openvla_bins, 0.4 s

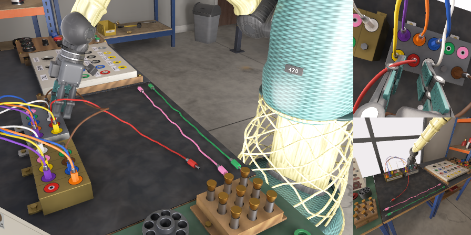R -332 -26 893, -32 90 31, -47 -43 77, 35. Base. Camera 531, 0 -86 -51

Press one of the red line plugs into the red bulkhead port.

142 74 102 128 133 131 80 128 128 128
